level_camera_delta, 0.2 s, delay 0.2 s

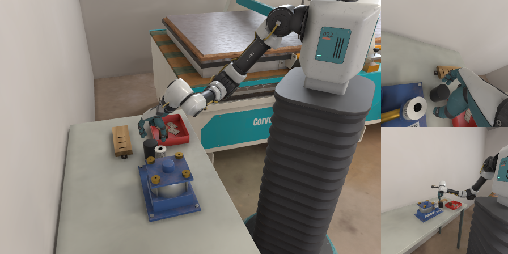R -143 627 939, 0 100 -1, -91 0 40, 68, tips 15 5 125, 24 88 126, 6 88 125, -10 40 66, -22 39 59. Base. Camera 754, 0 53 85, 100 1 0

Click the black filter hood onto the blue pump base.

R480525540502495500501t500499500i500500500m500500501r500500500l500500500 B500500500
